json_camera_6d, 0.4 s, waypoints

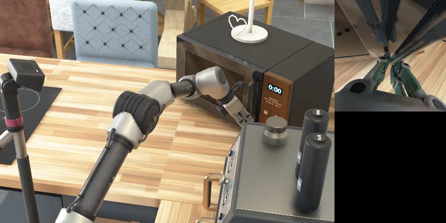R 282 32 2020, 54 55 63, 38 51 -77, 13. Camera 1249, 0 -83 -56
{"arm": {"position": [0.282, 0.032, 2.020], "rotation": [0.751, -0.657, -0.064, 0.381, 0.510, -0.771], "gripper": 0.013}}

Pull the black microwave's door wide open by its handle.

{"arm": {"position": [0.286, 0.030, 2.025], "rotation": [0.744, -0.666, -0.059, 0.397, 0.511, -0.762], "gripper": 0.000}}
